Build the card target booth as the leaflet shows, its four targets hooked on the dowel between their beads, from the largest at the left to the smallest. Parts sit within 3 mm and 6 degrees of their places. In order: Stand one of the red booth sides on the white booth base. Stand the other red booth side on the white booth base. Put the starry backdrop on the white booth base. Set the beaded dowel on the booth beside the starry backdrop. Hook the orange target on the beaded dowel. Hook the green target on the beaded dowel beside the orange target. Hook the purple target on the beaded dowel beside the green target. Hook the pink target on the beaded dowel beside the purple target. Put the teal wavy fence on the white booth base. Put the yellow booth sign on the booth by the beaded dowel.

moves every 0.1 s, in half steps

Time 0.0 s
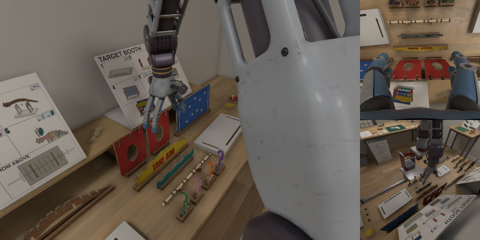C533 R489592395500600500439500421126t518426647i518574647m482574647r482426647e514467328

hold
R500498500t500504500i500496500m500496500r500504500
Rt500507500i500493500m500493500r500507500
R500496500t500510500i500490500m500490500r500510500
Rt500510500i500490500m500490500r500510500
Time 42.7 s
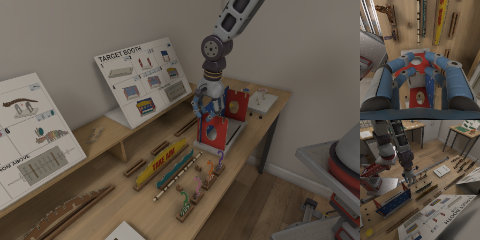C533 R523601411493600506419490558020t518482647i518518646m482518646r482482646e574463374

R433548421495502497500
R433550425495502497500
R433550423
R431550423498502498500
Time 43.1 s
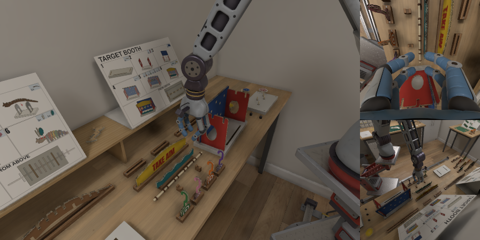C533 R509611395496600504420494560020t518482647i518518646m482518646r482482646e560470370

R433548421498502498500
R433546423497502496500
R433548421495500497500
R433548421
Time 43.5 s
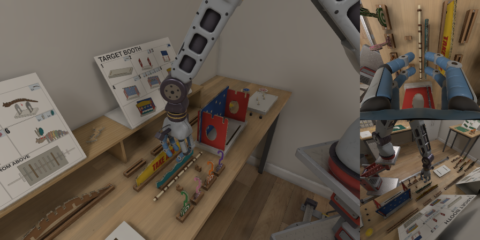C533 R496621380498600502421497561020t518482647i518518646m482518646r482482646e547479363

R433546421498500498500
R435544422498500498500
R438542428
R451534442498500500500
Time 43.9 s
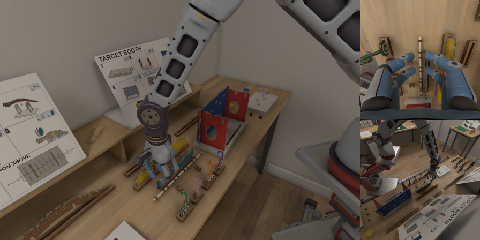C533 R482630364500600501420499561020t518482647i518518646m482518646r482482646e536490354

R466524459498500500500
R482512479
hold
hold
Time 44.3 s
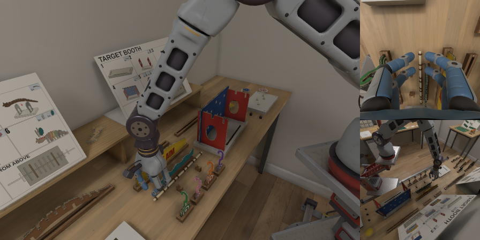C533 R478633359500600500420500561020t518482647i518518646m482518646r482482646e532494351

hold
hold
R496518499
R493536495
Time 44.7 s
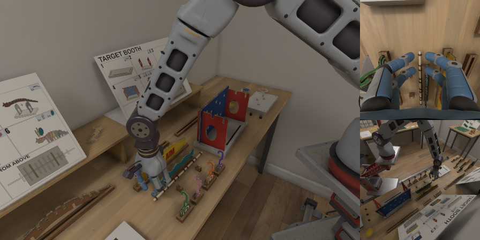C533 R477635358500600500420500561020t518482647i518518646m482518646r482482646e532494351

R493550495
R497546496
R500542498
R500534500t500502500i500499500m500499500r500501500
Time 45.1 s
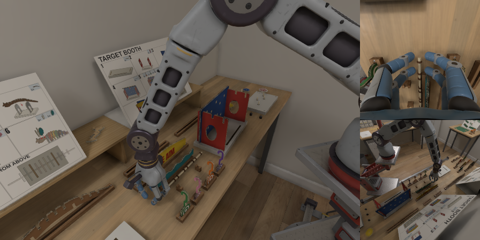C533 R477644358500600500420500561020t518482647i518518646m482518646r482482646e528501351

R502530502t500505500i500496500m500496500r500504500
R500526502
R500518502t500505500i500496500m500496500r500504500
Rt500505500i500496500m500496500r500504500
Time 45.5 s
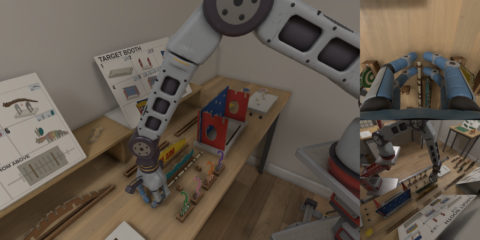C533 R477649358500600500420500561010t518488647i518514646m482514646r482486646e526505352

Ri500496500m500496500r500504500
Rt500501499i500498499m500498499r500502499
Rt500504498i500494498m500494498r500507498
hold
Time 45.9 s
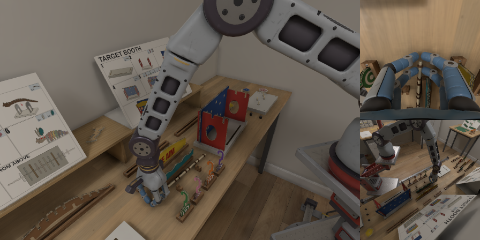C533 R477649358500600500420500561001t518492645i518509645m482510646r482490646e526505352

hold
hold
Rt500501500
R497500492
R488498480
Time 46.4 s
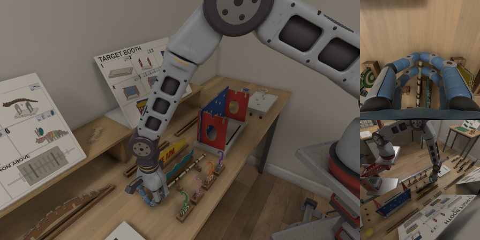C533 R476649357500600500420500561000t518493645i518507645m482510646r482490646e526505352

R477498465
R470498457
R469500453
R469500451
